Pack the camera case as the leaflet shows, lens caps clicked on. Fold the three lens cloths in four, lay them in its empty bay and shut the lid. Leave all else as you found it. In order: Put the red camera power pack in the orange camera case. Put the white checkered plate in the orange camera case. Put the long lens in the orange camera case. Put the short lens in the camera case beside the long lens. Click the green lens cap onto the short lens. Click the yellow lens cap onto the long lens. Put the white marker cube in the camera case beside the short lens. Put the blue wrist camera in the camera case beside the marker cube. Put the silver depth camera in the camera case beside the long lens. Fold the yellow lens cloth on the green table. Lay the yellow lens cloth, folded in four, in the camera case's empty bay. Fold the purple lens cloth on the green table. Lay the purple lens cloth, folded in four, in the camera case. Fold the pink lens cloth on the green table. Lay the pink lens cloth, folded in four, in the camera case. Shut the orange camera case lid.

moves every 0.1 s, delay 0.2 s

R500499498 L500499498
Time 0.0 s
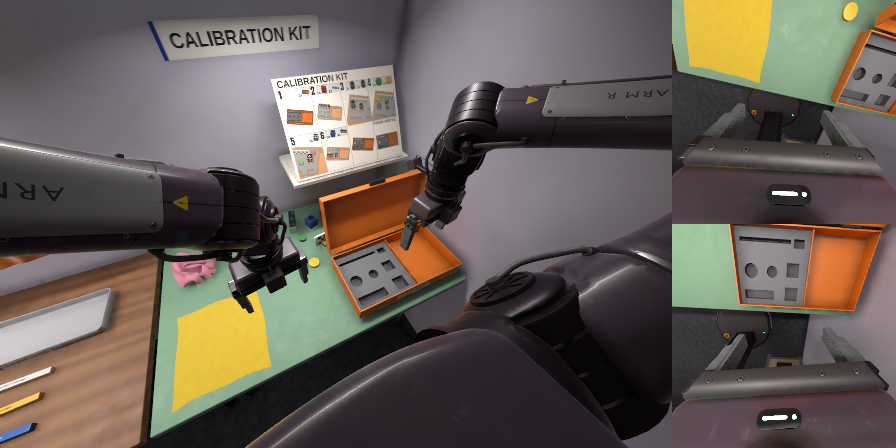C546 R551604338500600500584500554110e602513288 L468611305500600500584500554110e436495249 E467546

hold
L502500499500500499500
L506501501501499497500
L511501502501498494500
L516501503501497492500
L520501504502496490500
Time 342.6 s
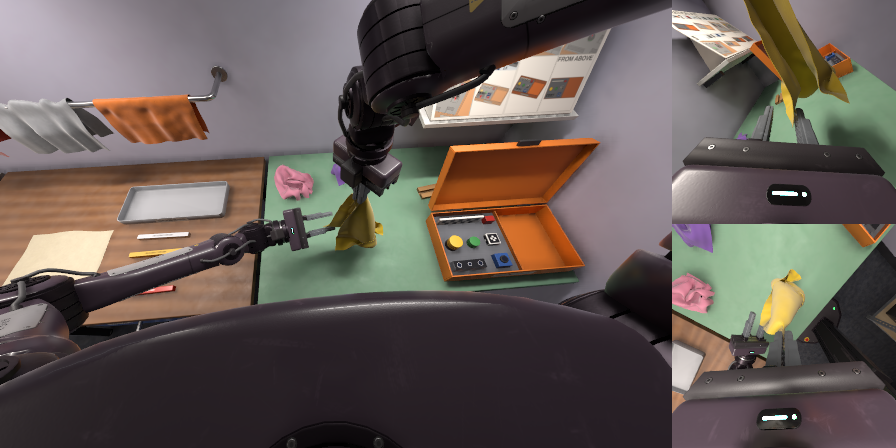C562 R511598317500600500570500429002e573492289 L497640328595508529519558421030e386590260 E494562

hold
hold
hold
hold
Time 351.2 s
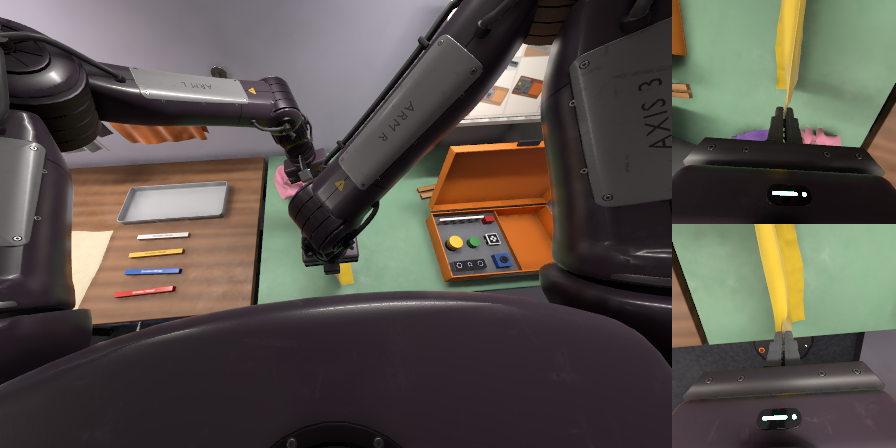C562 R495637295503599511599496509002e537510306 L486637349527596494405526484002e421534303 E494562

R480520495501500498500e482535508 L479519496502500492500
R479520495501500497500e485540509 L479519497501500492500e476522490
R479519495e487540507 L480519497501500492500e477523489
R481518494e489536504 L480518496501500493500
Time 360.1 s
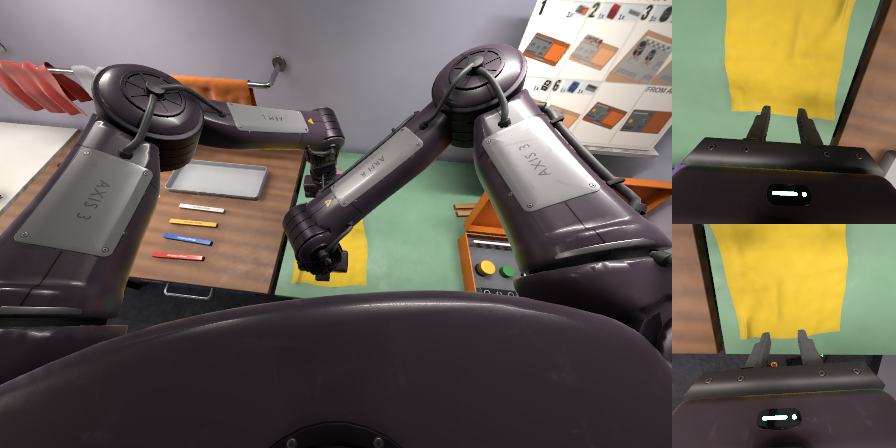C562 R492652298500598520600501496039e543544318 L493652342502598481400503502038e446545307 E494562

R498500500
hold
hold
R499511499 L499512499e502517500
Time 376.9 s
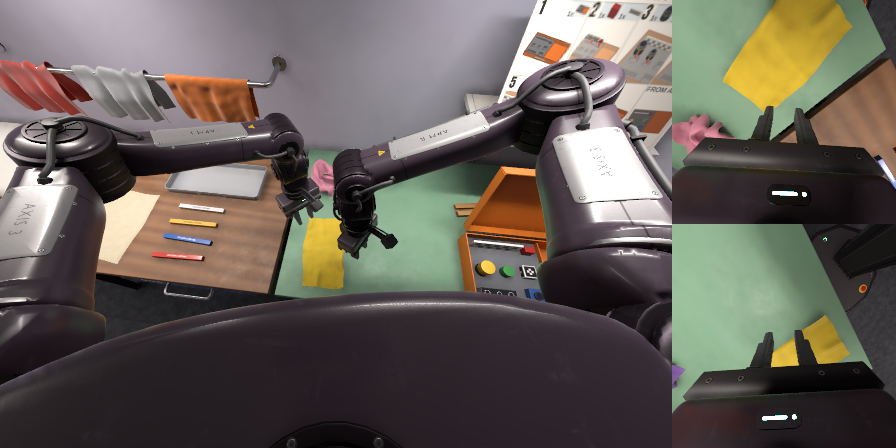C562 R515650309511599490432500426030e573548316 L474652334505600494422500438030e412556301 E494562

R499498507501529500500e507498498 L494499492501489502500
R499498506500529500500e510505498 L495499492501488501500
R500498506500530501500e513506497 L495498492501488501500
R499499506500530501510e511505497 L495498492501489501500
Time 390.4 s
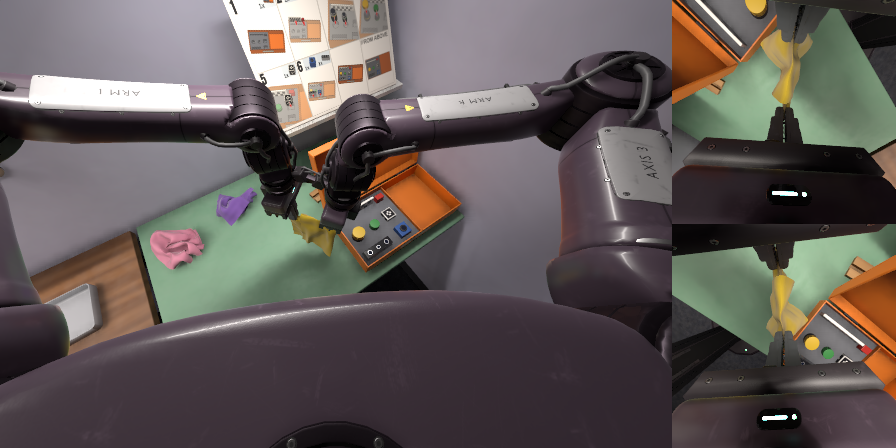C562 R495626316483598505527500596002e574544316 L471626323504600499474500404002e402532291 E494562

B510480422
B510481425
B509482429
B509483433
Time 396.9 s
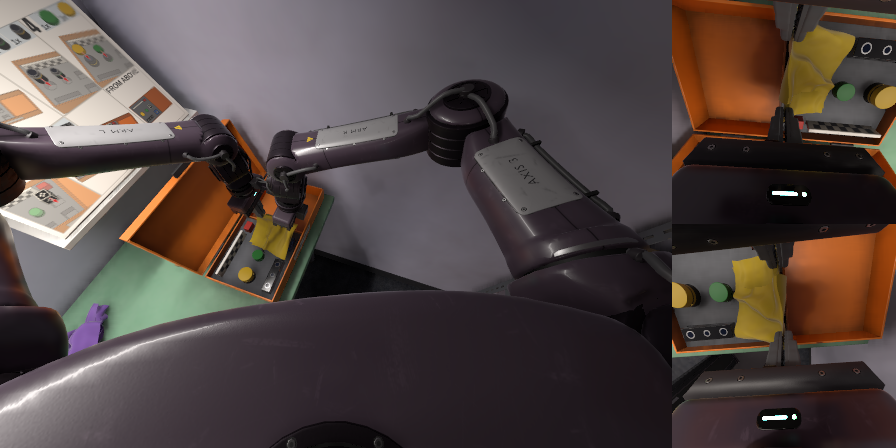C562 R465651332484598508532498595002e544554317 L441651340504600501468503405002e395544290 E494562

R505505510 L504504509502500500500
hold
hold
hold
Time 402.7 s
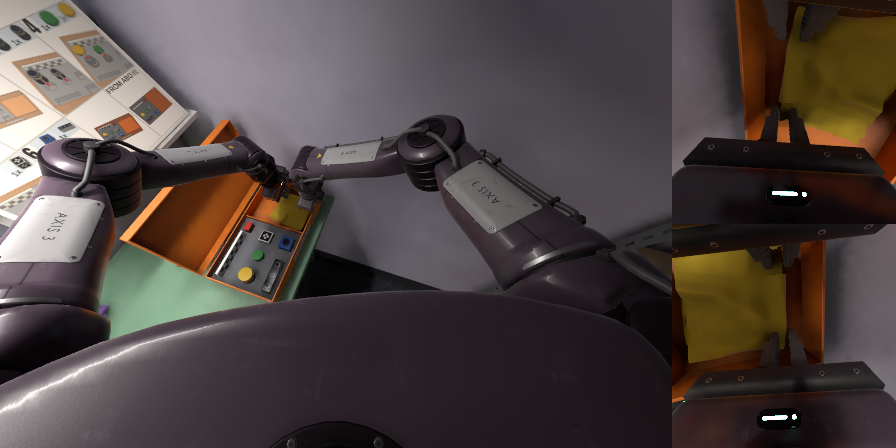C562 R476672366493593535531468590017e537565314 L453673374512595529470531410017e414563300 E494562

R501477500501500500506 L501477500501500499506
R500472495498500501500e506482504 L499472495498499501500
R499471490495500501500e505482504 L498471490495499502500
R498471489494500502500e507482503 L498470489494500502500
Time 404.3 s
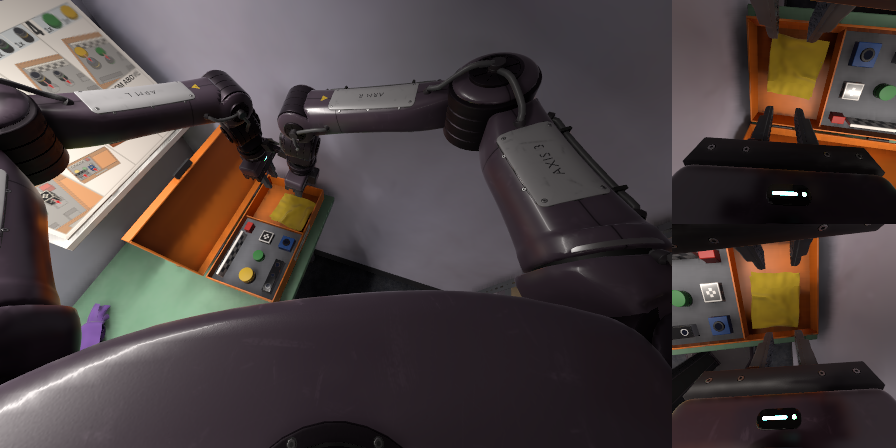C562 R472639354486598516532489594030e548547318 L449640362506599509468510406030e406542298 E494562

hold
R505489487497500501500 L505489487497500501500
R510480475494500501500 L510480475495500502500
R513476471493499501500 L512476470494500502500
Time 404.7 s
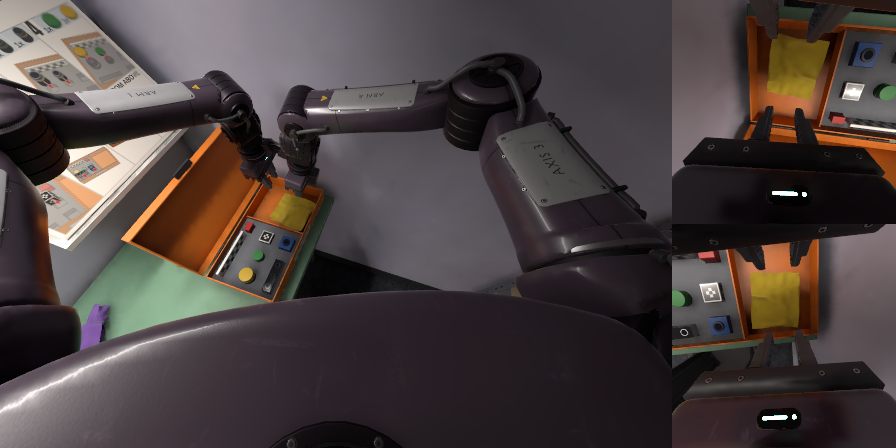C562 R472639353486598515532490594030e548547318 L449639361506600508468509406030e407542298 E494562

R513478471494500502506 L511478468494499501510
R515486475496507501500 L504483463495495497500
R517494479498514500500 L495490456497490492500
R517497480499517499500 L491493452499488489500e453505463
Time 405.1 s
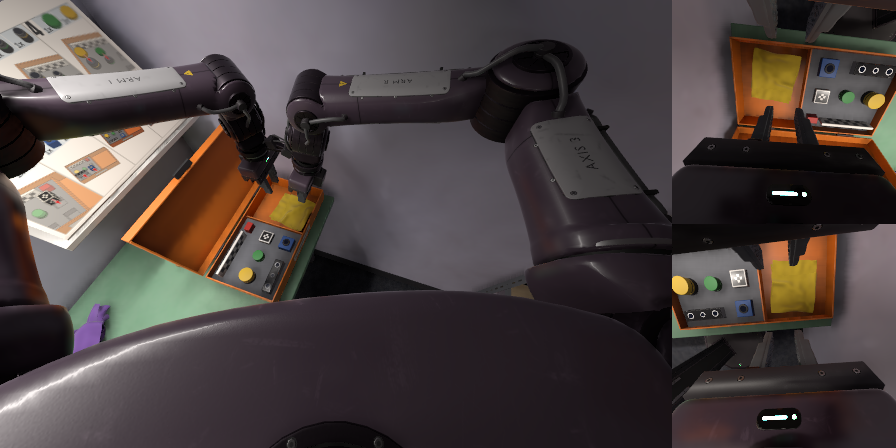C562 R478629340483598507536500593030e559543318 L452629346505600499471501404030e401537294 E494562

R517497480499517499500 L491494451499487488500e457506459
R519497480499517499500e513499498 L492493451499487488500
R520498481499516499500e511493498 L493492453499487489500
R520498481500516499500e510488497 L493493453498487489500
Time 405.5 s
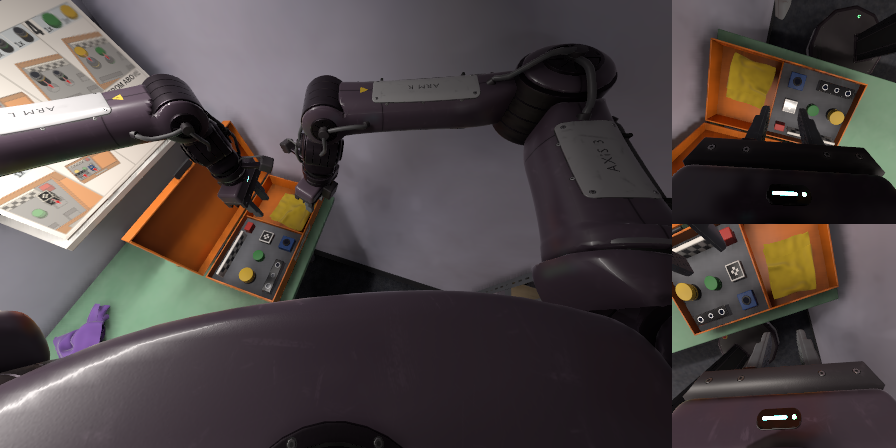C562 R485628333486599509556500583036e565544318 L450627328520598501488503401040e386538281 E494562

R520497481500517499500e510491497 L493493453498487488500
R520497481499517499500e509493497 L492492453499488488500
R518497482499516500500e508487496 L493491457499489490500
R512499488499510500500 L497496472499493494500
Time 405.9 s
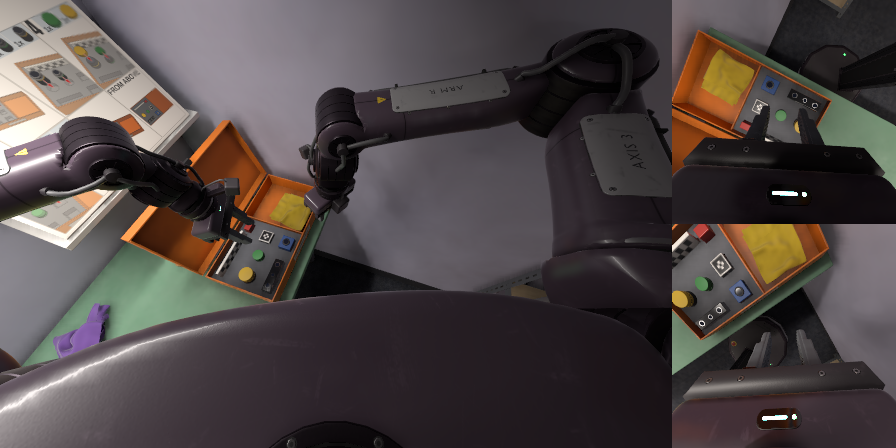C562 R493627325490599512575500566036e570540316 L446623308536593505508502400040e371544256 E494562

R505499496
R502500501500500500500 L501500501
hold
hold
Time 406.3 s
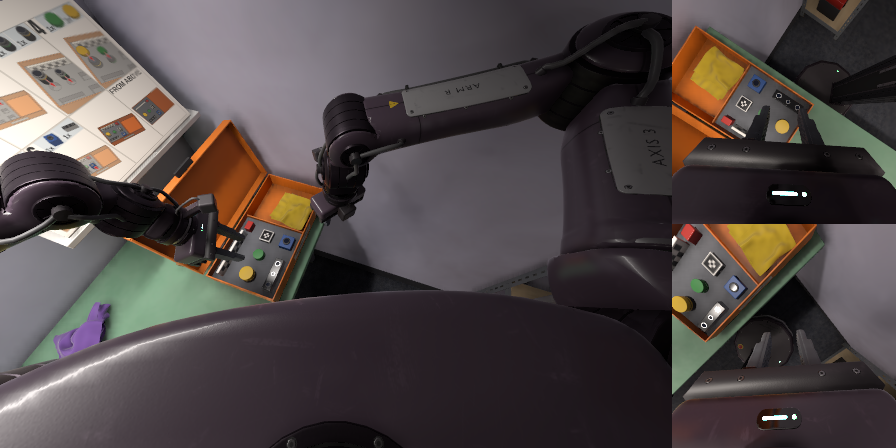C562 R497626322491599512583500556036e573536316 L444621299543590508517501401040e367547238 E494562

L501499497
hold
R501499498 L501499498
R501500498 L501499498
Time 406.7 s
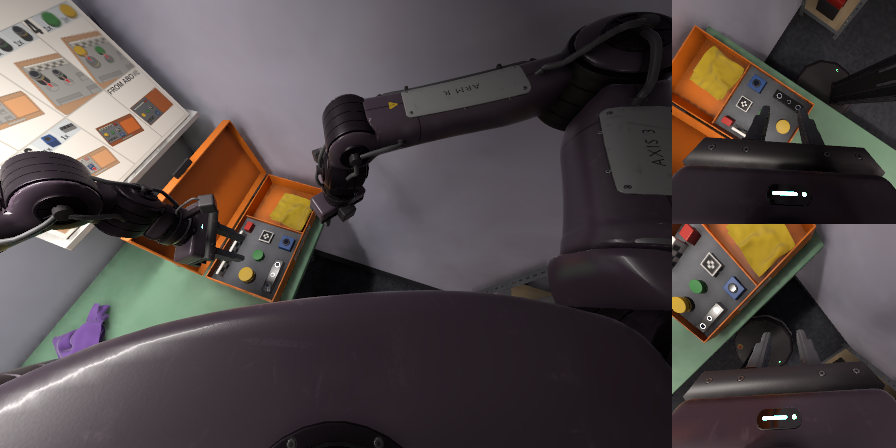C562 R497626322492599512582500557036e573536316 L444622299543590507517500401040e367547237 E494562

hold
hold
R500499499
hold
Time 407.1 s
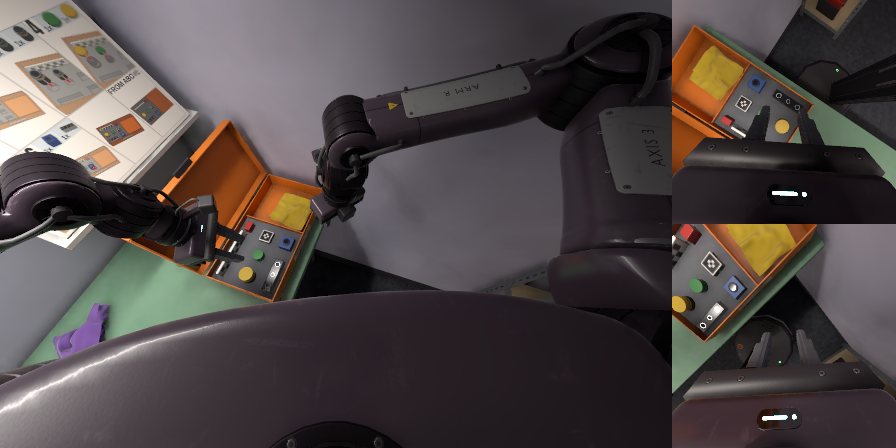C562 R497627321492599512582500557036e573537316 L444622298543590507517500401040e367547237 E494562

R501499499 B500500502
B500501507
B500503515
B499505524
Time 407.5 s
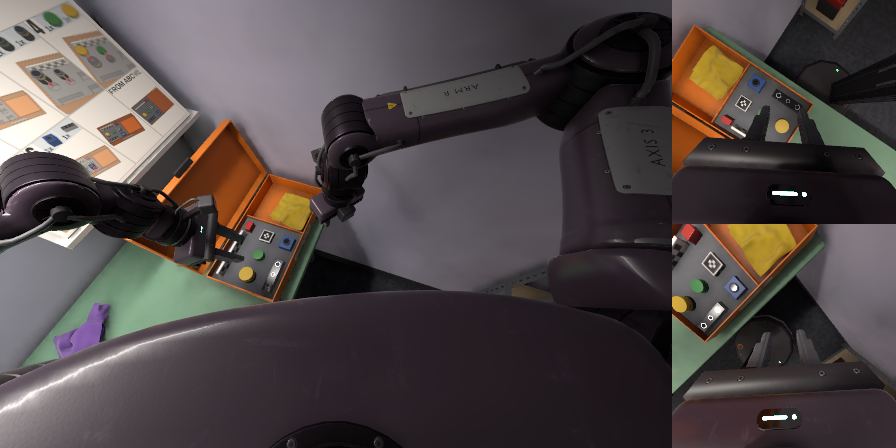C562 R497626321491599512582500557036e573536316 L444622298543590507517500401040e367547237 E494562

B499507532
B498508539
B498509546
B498510553
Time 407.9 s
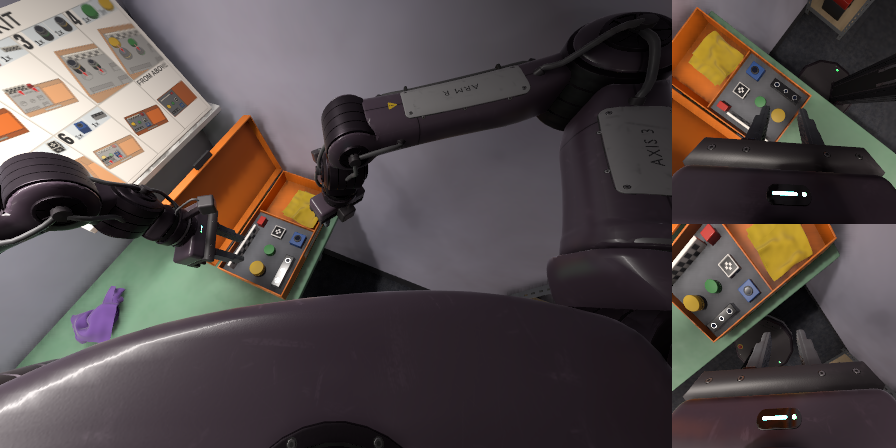C562 R497626321491599512582500557036e574536314 L444622298543590507517500401040e368547239 E494562

B498511559
B498513565
B497514570
B497514573
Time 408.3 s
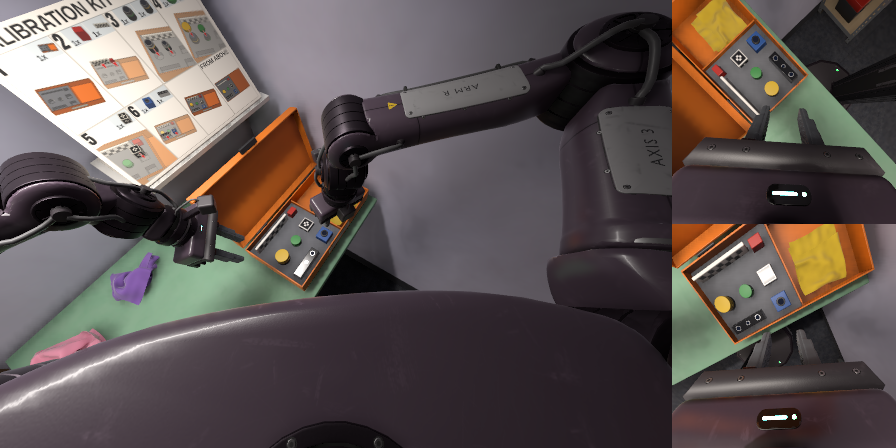C562 R497626321491599512582500557036e576536314 L444622298543590507517500401040e368547240 E494562

B497515576
R502499498500500500500 B497515579
B496516581
B496516582
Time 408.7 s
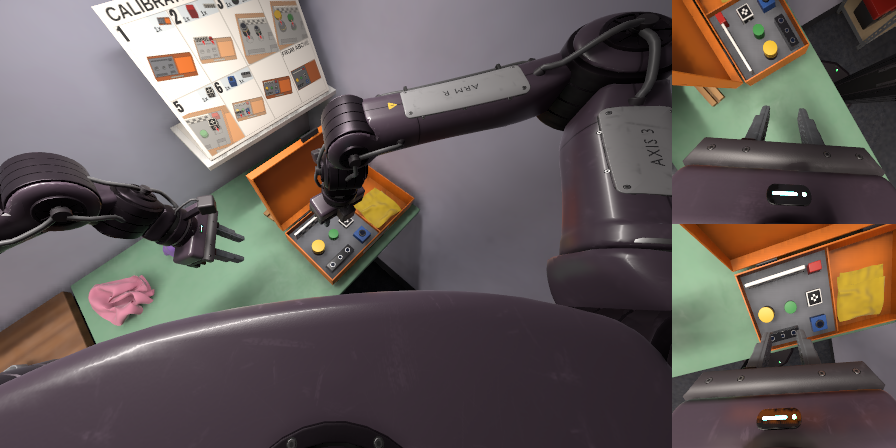C562 R497626321492599512582500557036e576536313 L444622298543590507517500401040e369547241 E494562

B497516582
B497515581
B497515579
B497515577
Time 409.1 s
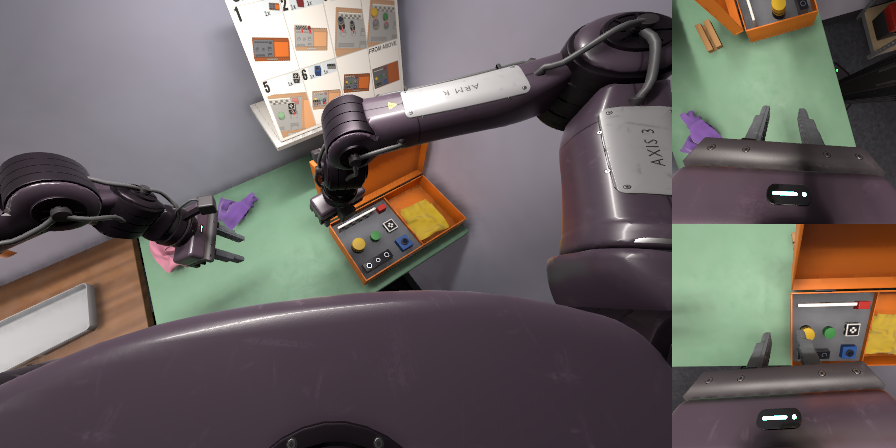C562 R497626321492599512582500557036e577536313 L444622298543590508517500401040e369547241 E494562

B497515574
B497514571
B497513566
B497511559
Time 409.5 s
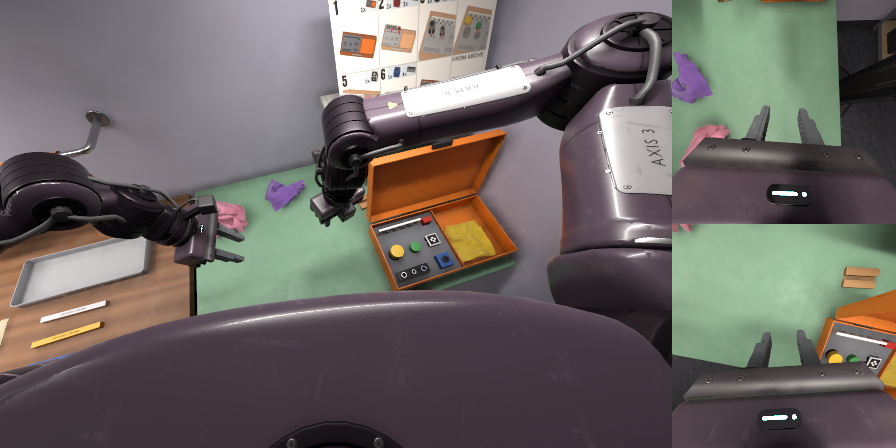C562 R497626321492599512582500557036e576536314 L444622298543590507517500401040e369547240 E494562

B498510554
B498509548
B499508540
B499507533
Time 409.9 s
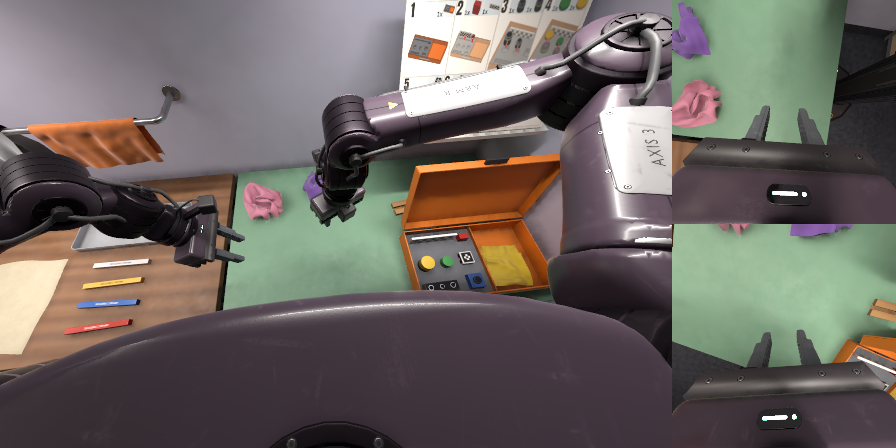C562 R497626321492599512582500557036e576536314 L444622298543590508517500401040e368547240 E494562

B499505525
B499503517
B500502509
hold
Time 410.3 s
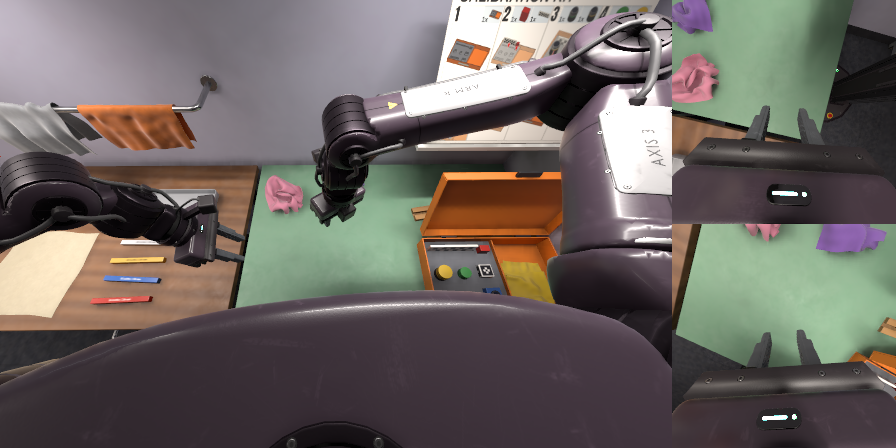C562 R497626321492599512582500557036e574536315 L444622298543590507517500401040e368547238 E494562

hold
hold
hold
hold
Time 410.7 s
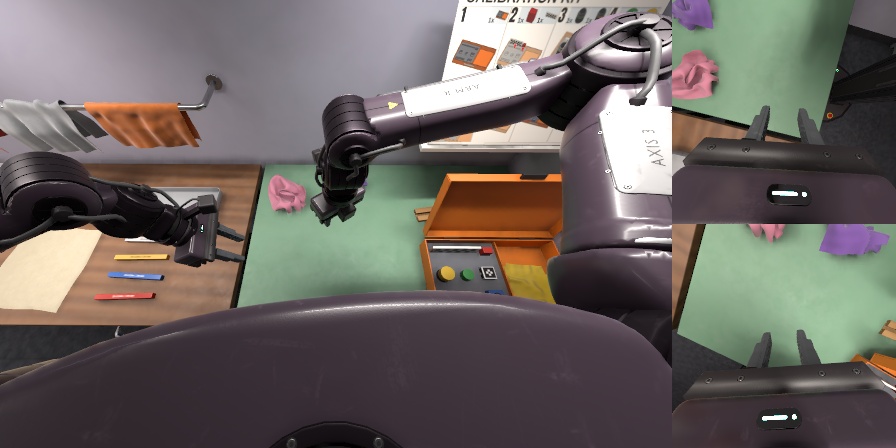C562 R497626321492599512582500557036e573536316 L444622298543590507517500401040e367547237 E494562

R502511517501504500500
R503522536501508501500
R503527544501509501500
R504527544502509501500e492513503
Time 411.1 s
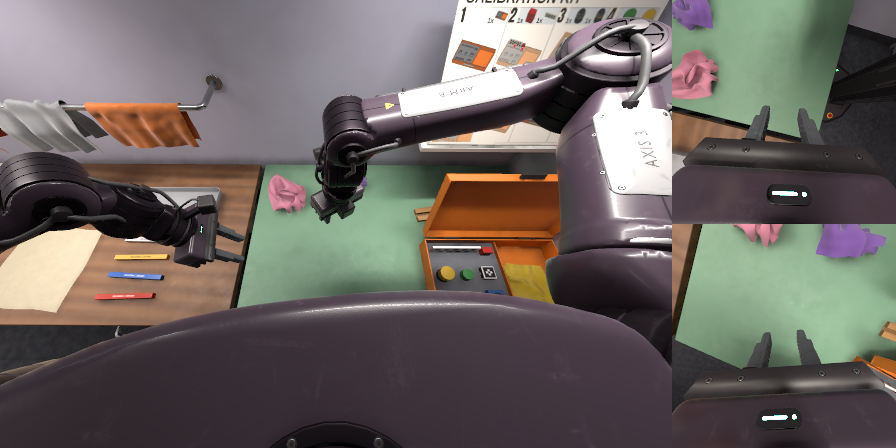C562 R497630327492599513585500553036e573538316 L444622298543590508517500401040e367547237 E494562

R504526543502509501500
R503525542502509501500
R503526542502509500500
R504527543502509500500
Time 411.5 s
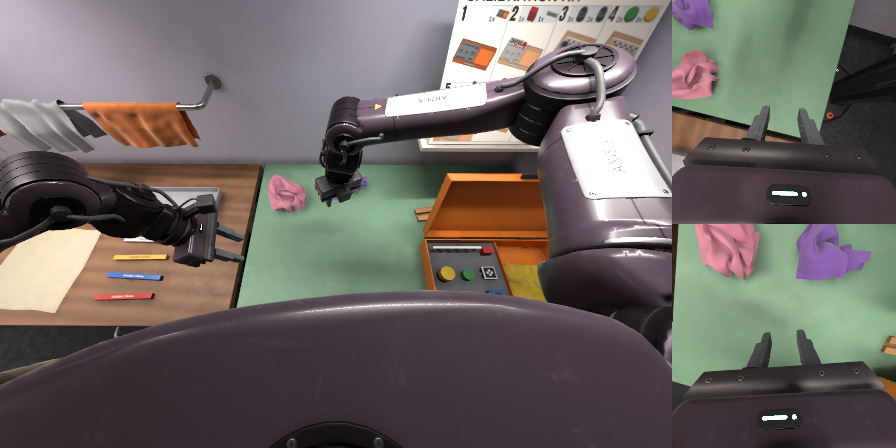C562 R498641346493599516591500541036e570544317 L444621298543590507517500401040e367547236 E494562

R503526543502509501500e478516502
R503524539502509501500
R502514524
hold
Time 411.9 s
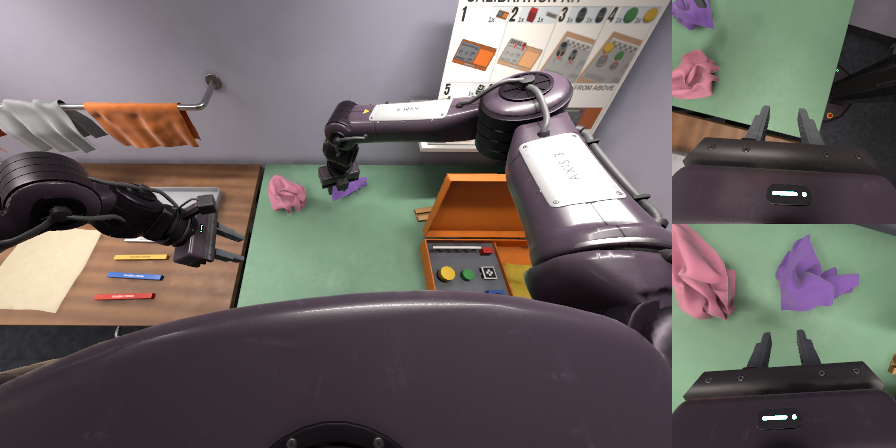C562 R499654365495598518596499528036e562552318 L444622298543590507517500401040e367548236 E494562

hold
hold
hold
R501500500
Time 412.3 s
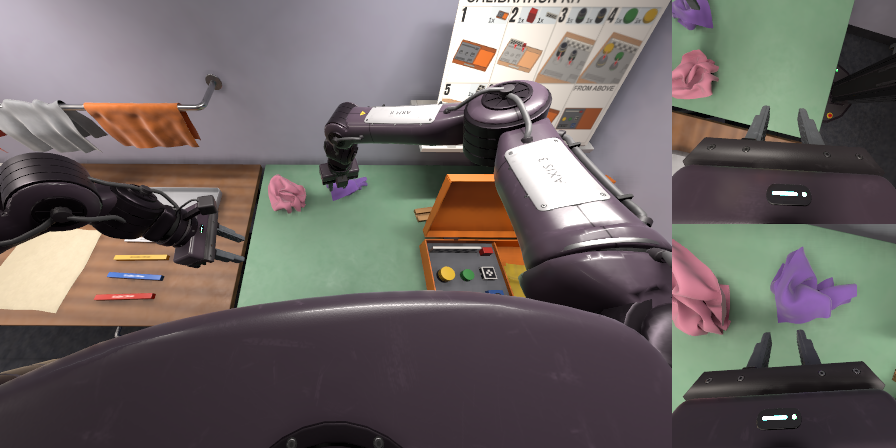C562 R500656369495598519597499526036e558555318 L444622298543590507517500401040e367547236 E494562

hold
hold
hold
hold
R502499500
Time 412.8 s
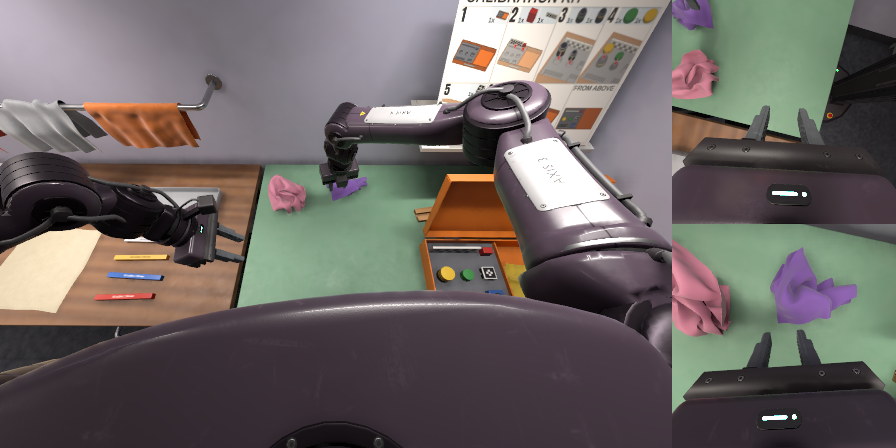C562 R500656369495598519597499526036e558555318 L444622298543590507517500401040e367547236 E494562

hold
R501500500
hold
R501499499
hold
